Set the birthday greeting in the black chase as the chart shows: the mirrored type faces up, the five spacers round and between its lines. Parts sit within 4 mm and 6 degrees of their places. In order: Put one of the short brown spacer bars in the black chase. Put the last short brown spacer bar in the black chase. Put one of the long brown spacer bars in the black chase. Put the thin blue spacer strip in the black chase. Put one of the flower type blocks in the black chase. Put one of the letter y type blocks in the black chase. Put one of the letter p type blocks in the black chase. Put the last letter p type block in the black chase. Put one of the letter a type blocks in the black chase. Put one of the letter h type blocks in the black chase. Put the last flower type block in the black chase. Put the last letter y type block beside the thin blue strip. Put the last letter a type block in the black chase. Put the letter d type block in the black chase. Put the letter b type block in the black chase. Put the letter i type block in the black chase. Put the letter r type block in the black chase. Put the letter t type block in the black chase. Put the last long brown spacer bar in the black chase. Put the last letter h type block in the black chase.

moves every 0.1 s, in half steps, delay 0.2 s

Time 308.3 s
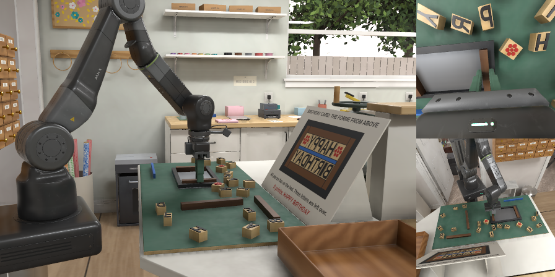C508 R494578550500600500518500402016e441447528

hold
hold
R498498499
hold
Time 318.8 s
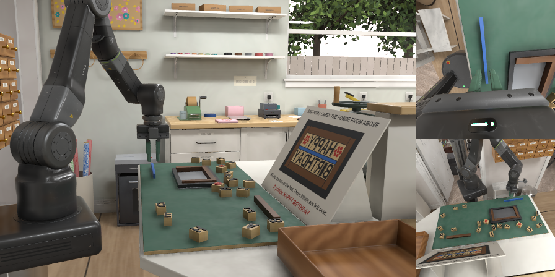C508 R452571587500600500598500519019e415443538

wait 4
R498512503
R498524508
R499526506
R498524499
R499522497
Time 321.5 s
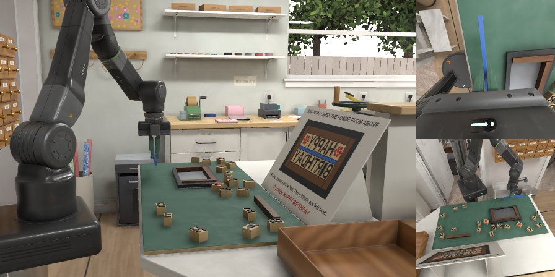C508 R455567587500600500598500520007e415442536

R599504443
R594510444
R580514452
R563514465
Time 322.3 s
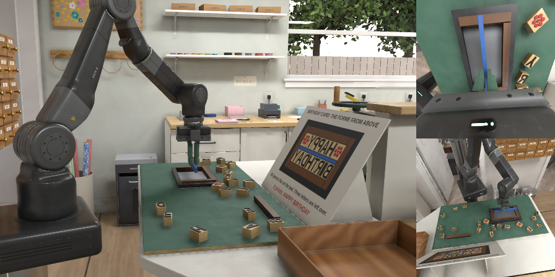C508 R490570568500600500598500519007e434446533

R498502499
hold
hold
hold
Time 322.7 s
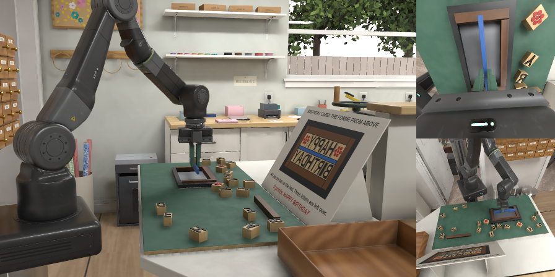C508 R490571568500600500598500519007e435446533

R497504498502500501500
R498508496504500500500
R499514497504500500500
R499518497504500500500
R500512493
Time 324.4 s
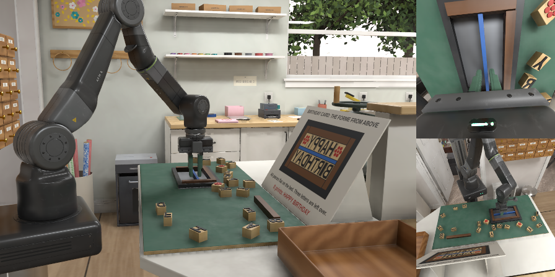C508 R490579567500600500598500519017e438450537

hold
hold
R498480499
R499460502
R506448510500492500500
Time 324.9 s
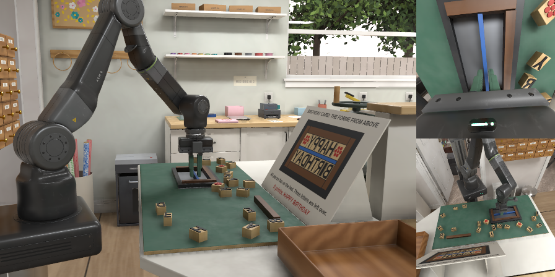C508 R490577567500600500598500519013e438449536

R519446523500482500533
R539460551500466500500
R555478575500450500500
R566496588500440500500
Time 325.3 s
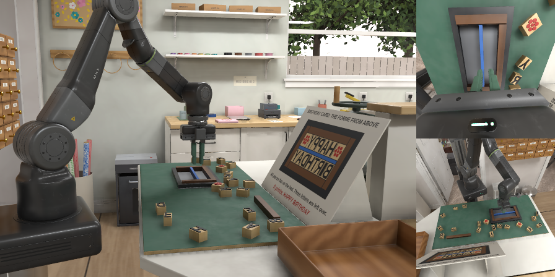C508 R495567573500600500594500533023e436448535

R567508591501438498500
R556514578501446498500
R543514561500458500500
R529510538502472501500
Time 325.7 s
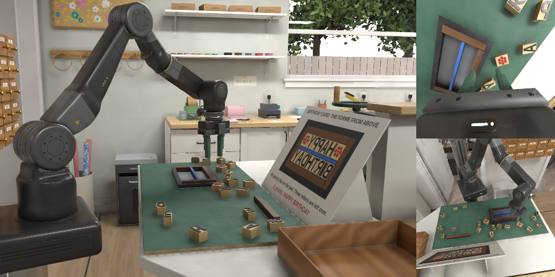C508 R507568591500600499574500567046e443456544

R516506519503484499500
R506502506
R500502500
hold
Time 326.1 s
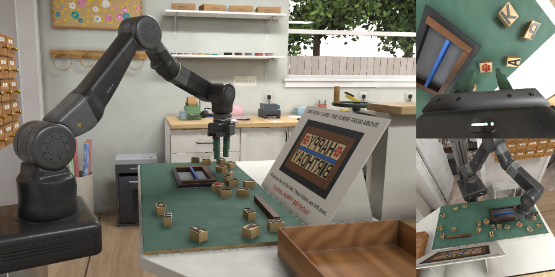C508 R513570599500600500560500580046e449464551

hold
hold
R499514497
R499528497500502500500
R499532497
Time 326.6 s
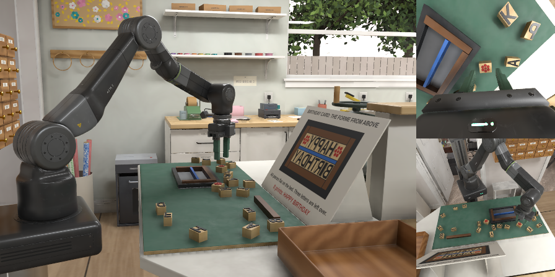C508 R513571599500600500560500580046e449465552

R499528497
R499518497
R499508497500500500481
R498502499
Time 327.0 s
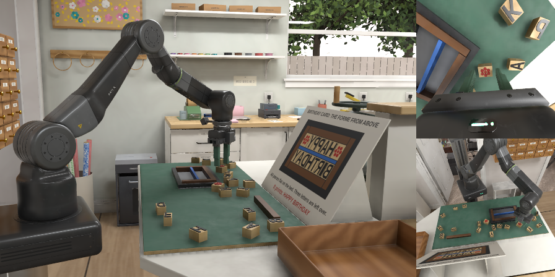C508 R513578599500600500561500580046e451468553

hold
hold
hold
hold
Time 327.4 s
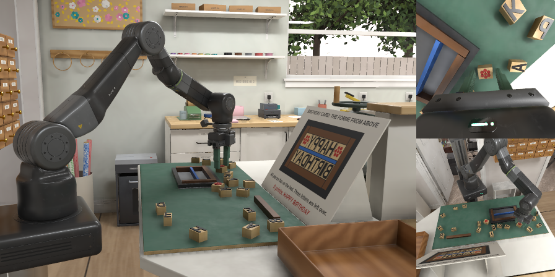C508 R513578599500600500561500580041e451468554

hold
R499498497500500500492
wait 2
R499482497
R498466499
R495454497501502498500
R491452495500508500500
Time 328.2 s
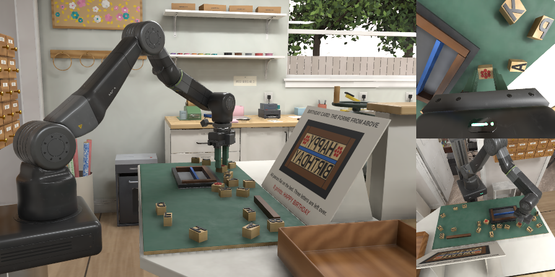C508 R513577599500600500561500580033e451467553

R474462489500524500500
R454480484500542500500
R438494479500558500500
R430502477500566500500
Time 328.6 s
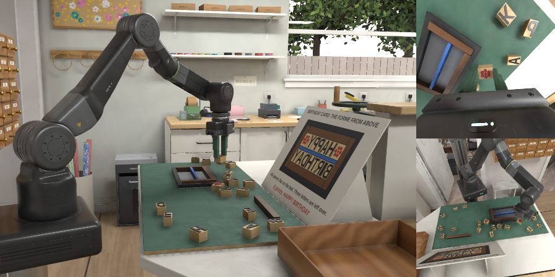C508 R511568598500600500568500574033e446462550

R434506477500562500500
R447506480500552500500
R464506486499534502500
R479504492499518502500
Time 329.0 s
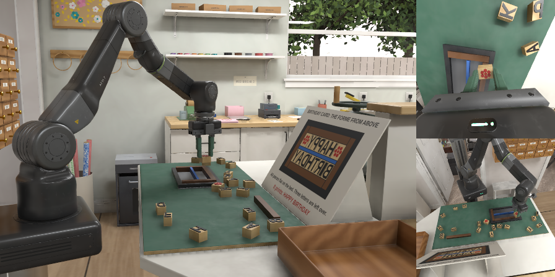C508 R495568593501600500595499531033e437453545

hold
hold
hold
R499504497
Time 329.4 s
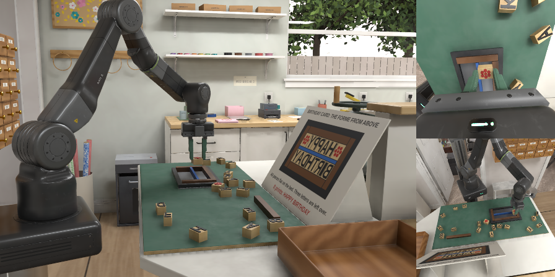C508 R491569591500600499598500519033e436453545

R499510495502502501500
R498518496
R499522497501500498500
R502522501
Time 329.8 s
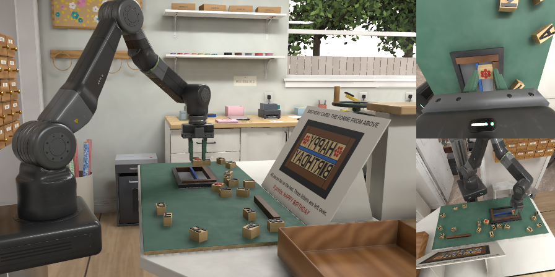C508 R491571591500600500598500518033e436453545

R502520504
R501516503
R500510500500500500510
R500504500500500500506
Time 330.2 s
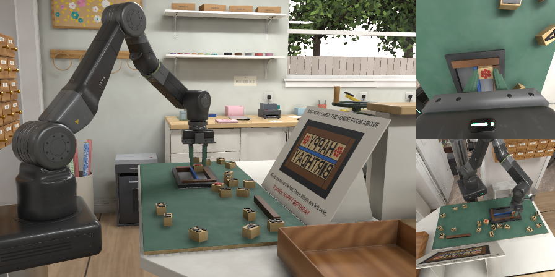C508 R492576592500600500598500518033e438456548

hold
hold
hold
hold
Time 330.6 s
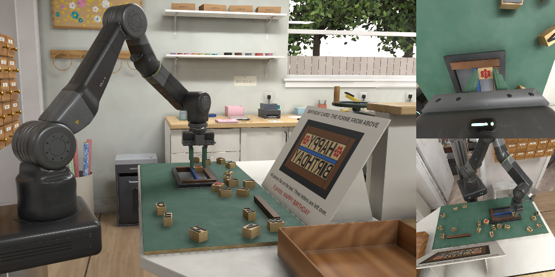C508 R492577592500600500598500518039e438456549

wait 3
R499482497
R503466495
R512454484
R526450469500498500507
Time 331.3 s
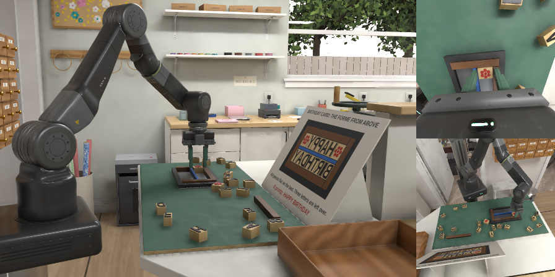C508 R492575592500600500598500518039e437455547

R550462444
R574480419500498500500
R591492403500496500500
R595498396
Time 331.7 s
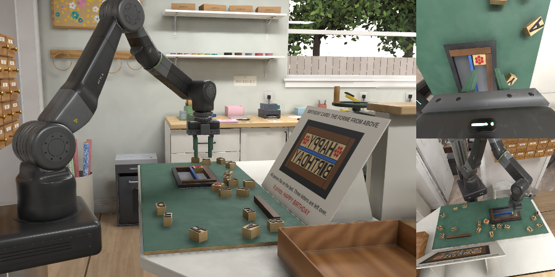C508 R498567585500600500598500519039e439452542

R594504398500498500500
R588508403500496500500
R572514419
R555514440
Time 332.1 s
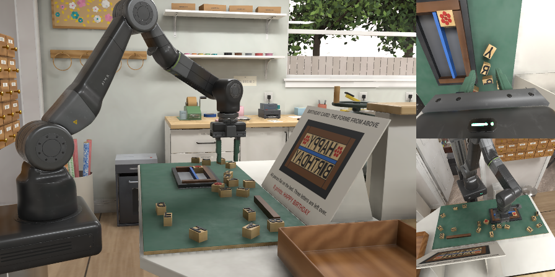C508 R522567561499600501598500522046e454455531

R534510462499498497500
R518506478
R505504491
R501504498
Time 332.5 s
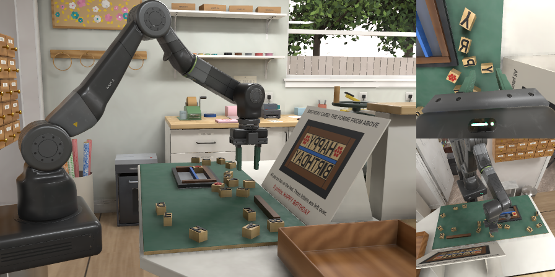C508 R533569549500600501597500523046e460458528

hold
hold
hold
hold
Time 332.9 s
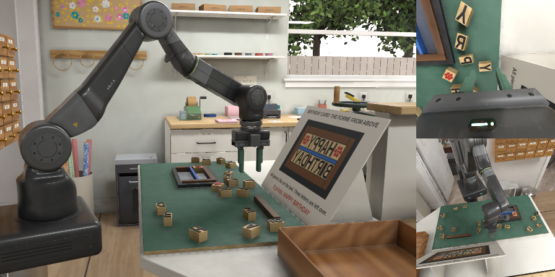C508 R534570549500600500597500523046e460459528

R497514498
R497528498500502500500
R498532499
R497528501
R497518501
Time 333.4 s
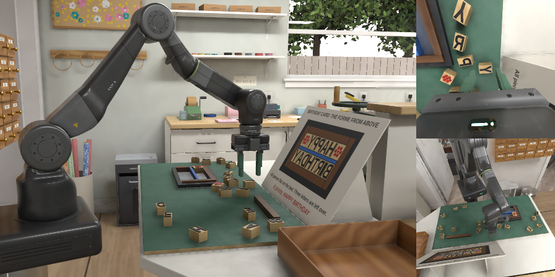C508 R534575549500600500597500523046e462461529

R498508499500500500481
hold
R498500499
hold
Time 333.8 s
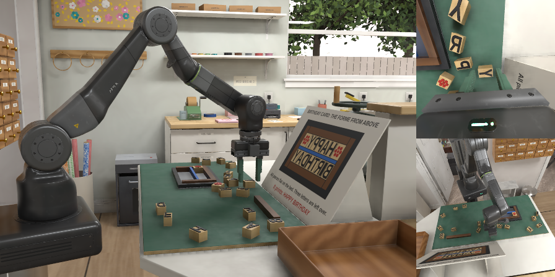C508 R534578549500600500597500523046e463462529

hold
hold
R498500499500500500492
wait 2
R498482499
R498462499
R497446501
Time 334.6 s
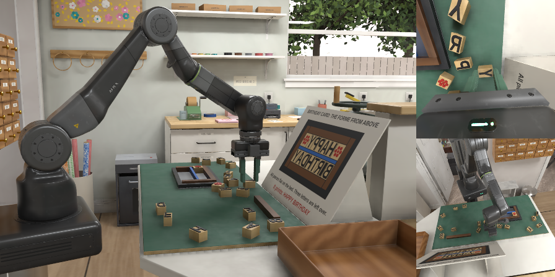C508 R533578549500600500597500523033e463462529

R491444507
R476458521
R457476537
R436488557500502500500
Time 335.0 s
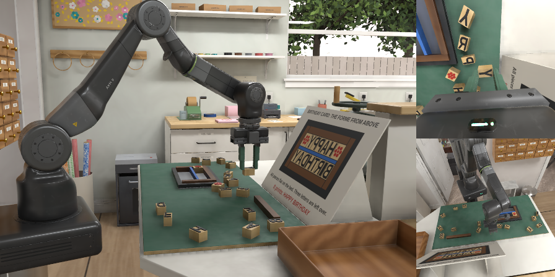C508 R532567550500600500597500522033e459458527

R419496568
R411498575500502500500
R412500578502504501500
R415504575
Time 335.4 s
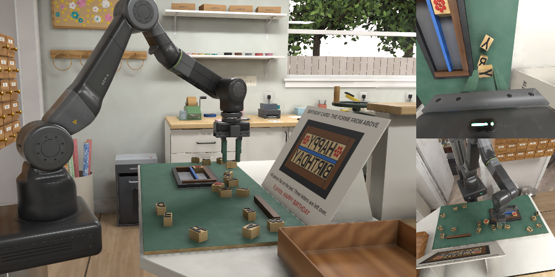C508 R517565563500600500598500521033e450453531

R419510568500502500500
R434514556500502500500
R448514544
R467510527
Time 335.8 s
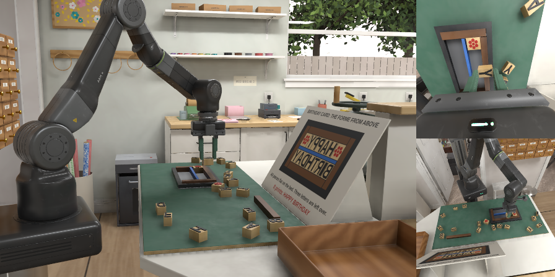C508 R497567580501600499598500519033e438451539

R481506512
R492502502
hold
hold
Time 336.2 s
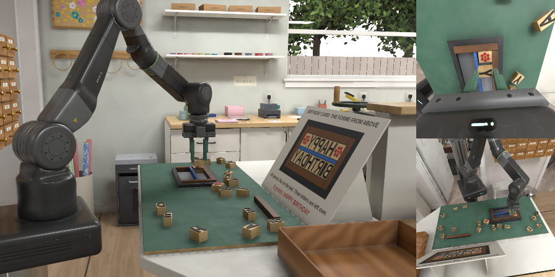C508 R492569585500600500598500519033e436451542

R499504497
R499510497500502500500
R499518497
R501524498
R502524501
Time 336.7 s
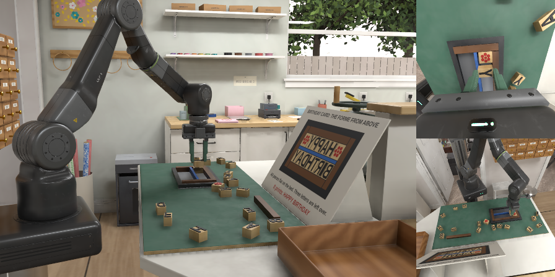C508 R492570585500600500598500518033e436451542

R501520503
R501514503
R502510501500500500510
R500504500500500500506
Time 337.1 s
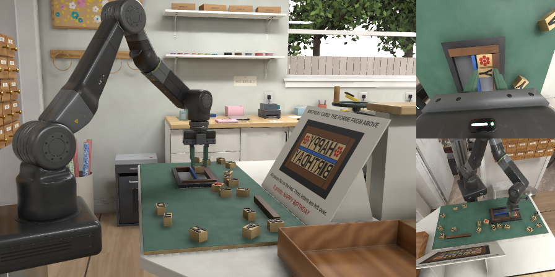C508 R493576585500600500598500518033e439454545

hold
hold
hold
R499498497
